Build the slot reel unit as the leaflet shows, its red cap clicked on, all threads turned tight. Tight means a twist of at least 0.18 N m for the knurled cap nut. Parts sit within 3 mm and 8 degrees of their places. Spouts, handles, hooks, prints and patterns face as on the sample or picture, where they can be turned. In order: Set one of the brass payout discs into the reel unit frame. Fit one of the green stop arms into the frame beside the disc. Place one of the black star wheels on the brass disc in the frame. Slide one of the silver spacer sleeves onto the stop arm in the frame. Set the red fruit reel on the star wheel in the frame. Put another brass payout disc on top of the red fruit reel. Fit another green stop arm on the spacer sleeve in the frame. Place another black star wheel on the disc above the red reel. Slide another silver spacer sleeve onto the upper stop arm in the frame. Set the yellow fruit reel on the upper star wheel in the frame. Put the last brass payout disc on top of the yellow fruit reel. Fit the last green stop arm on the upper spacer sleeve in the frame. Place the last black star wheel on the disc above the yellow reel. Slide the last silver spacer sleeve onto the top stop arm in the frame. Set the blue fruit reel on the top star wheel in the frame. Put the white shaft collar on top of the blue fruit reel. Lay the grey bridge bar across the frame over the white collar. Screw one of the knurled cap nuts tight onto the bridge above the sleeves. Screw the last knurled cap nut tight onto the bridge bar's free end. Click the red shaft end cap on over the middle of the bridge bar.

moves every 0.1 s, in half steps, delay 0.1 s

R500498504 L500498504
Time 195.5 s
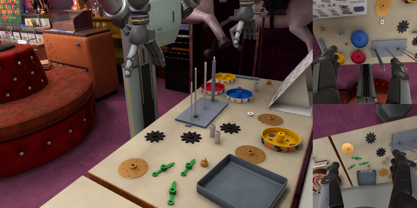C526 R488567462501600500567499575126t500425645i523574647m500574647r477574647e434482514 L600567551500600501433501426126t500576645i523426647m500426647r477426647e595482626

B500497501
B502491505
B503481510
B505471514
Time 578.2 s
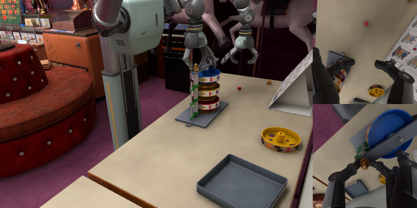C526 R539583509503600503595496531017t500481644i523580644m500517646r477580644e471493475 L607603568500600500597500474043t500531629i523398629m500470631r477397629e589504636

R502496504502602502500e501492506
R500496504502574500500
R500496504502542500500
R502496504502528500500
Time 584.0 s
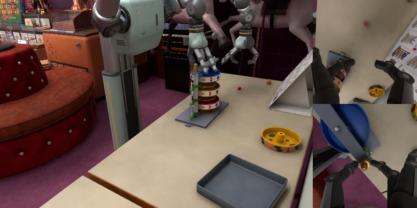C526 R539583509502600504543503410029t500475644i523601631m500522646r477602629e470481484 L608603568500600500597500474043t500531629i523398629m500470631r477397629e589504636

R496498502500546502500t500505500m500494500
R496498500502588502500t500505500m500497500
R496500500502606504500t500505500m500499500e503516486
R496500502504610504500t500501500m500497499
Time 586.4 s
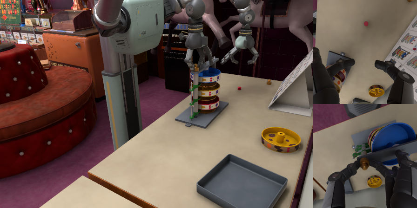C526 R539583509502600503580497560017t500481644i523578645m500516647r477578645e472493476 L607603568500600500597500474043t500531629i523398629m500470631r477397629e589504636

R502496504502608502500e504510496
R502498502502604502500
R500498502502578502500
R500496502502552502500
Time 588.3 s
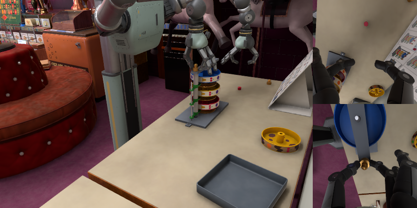C526 R539583509502600505578501438018t500481644i523578645m500516647r477578645e474505470 L607603568500600500597500474043t500531629i523398629m500470631r477397629e589504636

R498496502t500499500
hold
Rt500499500i500502499m500501500r500502499
Rt500495500i500505498m500506499r500504498
R498498504498494498500t500491500i500514492m500510499r500512494
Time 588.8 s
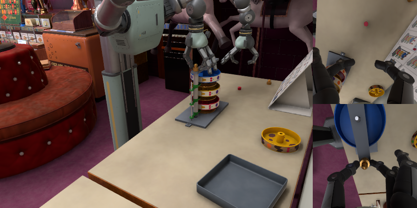C526 R539583509502600505578501438023t500478645i523578645m500519647r477578644e474504471 L608603568500600500597500474043t500531629i523398629m500470631r477397629e589504636

R500498506496460496500i500517490m500507499r500514492e499470514
R500498504496422496500t500496500i500516490r500516490e491432531
R498496502498408496500t500501500i500512492r500513491e491436531
R498496502498404496500t500501500i500507494r500509493
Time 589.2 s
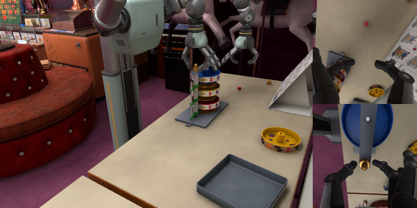C526 R539583510503600503593499464038t500471645i523595635m500526646r477592637e473497474 L608603568500600500597500474043t500531629i523398629m500470631r477397629e589504636

R498498502498406496500t500501500r500505496e501486510
R498500502498404496500i500503497r500503497
R496500502498406496500e501486510
R496498502498410496500i500504496
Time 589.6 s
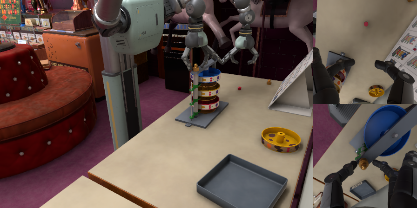C526 R539583510503600504594496535037t500472645i523598633m500527646r477602630e471491477 L608603568500600500597500474043t500531629i523398629m500470631r477397629e589504636

R498496502498444498500i500504496
hold
Ri500504496
R498500500500500500500
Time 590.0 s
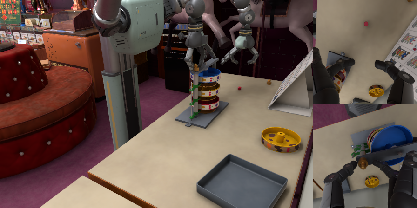C526 R539583510503600504570496571037t500472645i523599632m500527646r477602629e471489478 L607603568500600500597500474043t500531629i523398629m500470631r477397629e589504636

hold
hold
R494500500t500502500i500504496m500499500
R492500497t500505500m500496500
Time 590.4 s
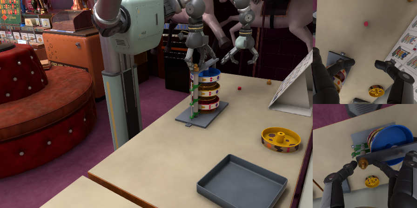C526 R539583510502600504570496571037t500472645i523599633m500527646r477602629e471489478 L607603568500600500597500474043t500531629i523398629m500470631r477397629e589504636

R492500497
Rt500505500i500504496m500496500
Rt500505500m500496500
Rt500505500m500496500
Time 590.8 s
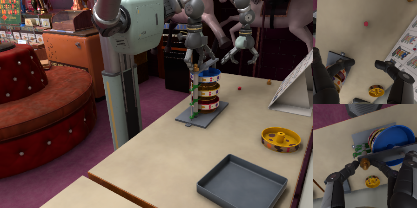C526 R538583509502600504570496571028t500477645i523598633m500523646r477602629e470489477 L607603568500600500597500474043t500531629i523398629m500470631r477397629e589504636

Rt500505500m500496500
Rt500505500m500496500
Rt500499500m500496500
Rt500506498i500504497m500491497r500499501
Rt500518492i500501499m500475488r500496503
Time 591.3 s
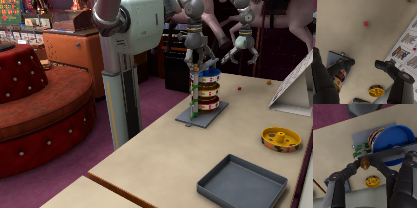C526 R538583509502600504570496571022t500480645i523598633m500519647r477602629e470489477 L607603568500600500597500474043t500531629i523398629m500470631r477397629e589504636

Rt500529485i500498502m500462477r500494505
Rt500530484i500494505m500460475r500494505
Rt500530484i500494505m500460475r500494505
Rt500529485i500494505r500494505
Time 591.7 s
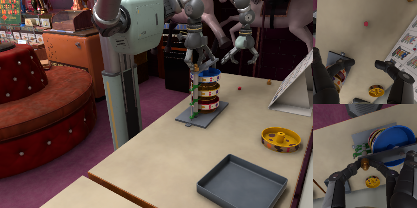C526 R538583510502600504570496571017t500482644i523596635m500517645r477597634e470489477 L607603568500600500597500474043t500531629i523398629m500470631r477397629e589504636

R500496502500502500500i500494504r500493505
R500496502500510500500m500459475r500493504
R500496502500520500500i500497502r500493504
R500496500500526500500i500496503r500493504
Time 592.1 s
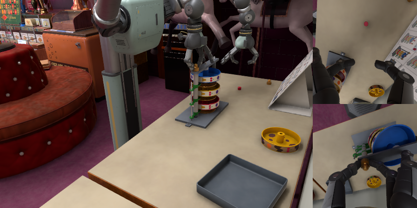C526 R538583510502600504574496567016t500483644i523589640m500517645r477589639e470490477 L607603568500600500597500474043t500531629i523398629m500470631r477397629e589504636

R500496500500528500500i500495503m500460475r500493504
R500498498500528500500i500498501r500493504
R500498498500530500500i500501499r500494503
R500496498500530500500i500499500e504500502
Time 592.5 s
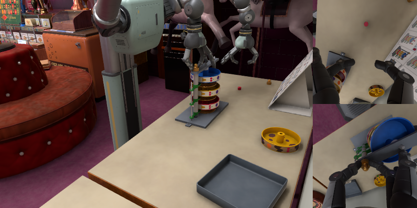C526 R538583510502600504586496551015t500484644i523585642m500516645r477581644e470491476 L607603568500600500597500474043t500531629i523398629m500470631r477397629e589504636

R500496496500528500500
R500498496500522500500i500496502
R500498496500516500500i500496502
R500496496500512500500
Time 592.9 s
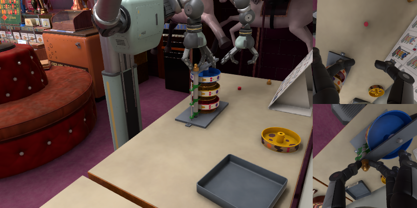C526 R538583510503600504593496536015t500484644i523584643m500516645r477578645e470491476 L607603568500600500597500474043t500531629i523398629m500470631r477397629e589504636

R500496496500512500500i500496502r500499500
R500498496500512500500
R500498494498512500500
R499496494498512500500
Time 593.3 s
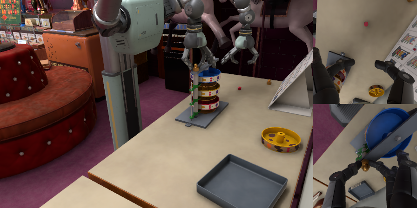C526 R538583510502600504596496529015t500484644i523580645m500516645r477577645e471492476 L608603568500600500597500474043t500531629i523398629m500470631r477397629e589504636

R499498494500512500500
R499498494500512500500
R499496494500512500500
R499498494500512500500
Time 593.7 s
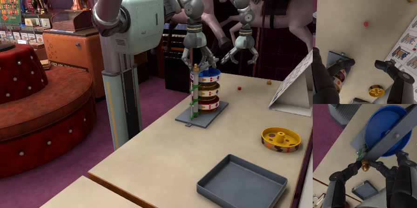C526 R538583511503600504597497522014t500484644i523579645m500516645r477577645e471492476 L608603568500600500597500474043t500531629i523398629m500470631r477397629e589504636

R499498494500512500500
R499498494498512500500
R499498494498512500500
R499498494500512500500
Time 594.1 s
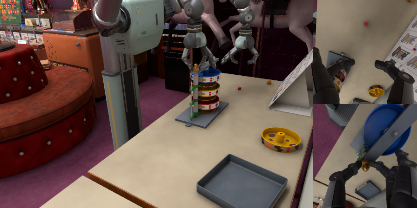C526 R538583511503600504599497516014t500484644i523579645m500516645r477577645e471492476 L608603568500600500597500474043t500531629i523398629m500470631r477397629e589504636

R499498494500512500500
R499498494500512500500
R499498494500512500500
R497498494500512500500
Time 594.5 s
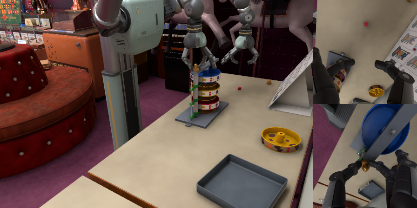C526 R538583511503600504600497509014t500484644i523579645m500516645r477577645e471493475 L608603568500600500597500474043t500531629i523398629m500470631r477397629e589504636

R497498494498512500500e502496504
R498500500500496500500
hold
hold
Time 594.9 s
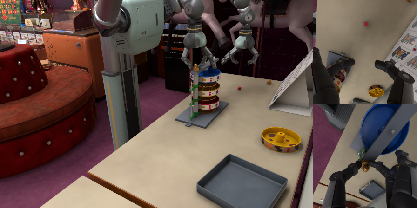C526 R538583511503600504600497509014t500484644i523579645m500516645r477577645e471492476 L608603568500600500597500474043t500531629i523398629m500470631r477397629e589504636

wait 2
Lt500501502m500498502
Lt500509510m500489510
Lt500522516m500473516
Lt500535515m500467514
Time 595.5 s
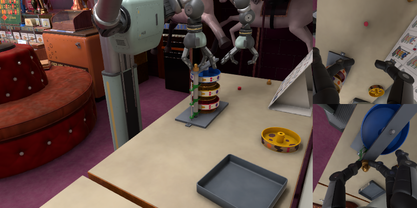C526 R538583511503600504600497509014t500484644i523579645m500516645r477577645e471493476 L607603568500600500597500474048t500533632i523398629m500467634r477397629e589504636

Lt500533508m500472507
Lm500481501
Lt500513498m500490499
hold
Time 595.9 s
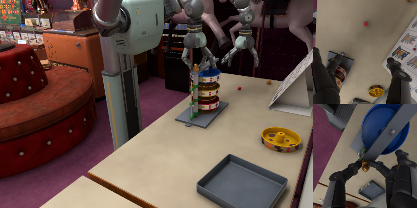C526 R538583511503600504600497509014t500484644i523579645m500516645r477577645e471493476 L607603568500600500597500474121t500569646i523398629m500431648r477397629e589504636

hold
R498498498t500514494m500478490 L509504509t500494500m500503500
R498496498t500500499m500499500 L523508516t500490500m500507500
Rt500499500m500500501 L538516527t500488500m500510500
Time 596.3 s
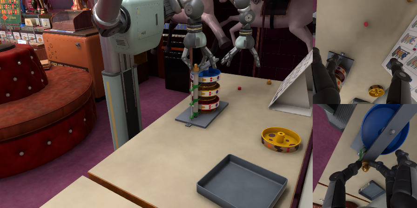C526 R538583511503600504600497509014t500484644i523579645m500516645r477577645e471492476 L608604569500600500597500474126t500573645i523398629m500427647r477397629e589504636

Rm500500499 L549520534t500491499m500510499e511526517
Rt500500499m500500499 L564526545t500493499m500510499e514536521
R496496500t500499499i500502499m500500499r500502499 L574530552t500494500m500510500
R496484500t500495500i500503499m500504500r500503499 L580532557t500495500m500511500e513540515
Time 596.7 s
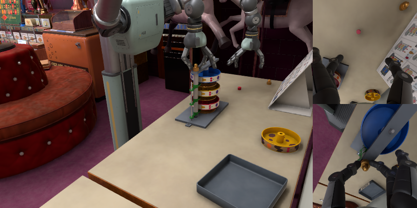C526 R538583511503600504600497509019t500481644i523579645m500518646r477577645e471492476 L620608576500600500597500474103t500561645i523398629m500440647r477397629e591509640

R498470500t500489500i500513493m500509500r500514493 L582534557t500494500m500511500e511542511
R498458500t500490501i500516490m500511501r500517491 L580534557t500493500m500512500
R494454498i500514490m500507501r500516490e489474513 L582532557t500493500m500512500e509540493
R490468481500496500500t500496501i500509493r500511492e483472513 L582532557t500492500m500512500e509546487
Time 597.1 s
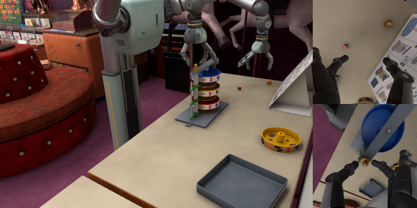C526 R538577510503600504600497508034t500474644i523591639m500526646r477589640e469490477 L638616588499600500597501474084t500555645i523398629m500453647r477397629e594517643

R483488462498490500500i500507494e480486502 L580534557500498498500t500492500m500512500e508548475
R477508442498486502500e475504490 L572534548t500491500m500511500e507552466
R470522425498482502500i500506494r500504496e471514482 L559534539t500491500m500505500e503552458
R465528413498480502500i500506494r500504496e468518479 L536534525t500491500m500505500e501546462
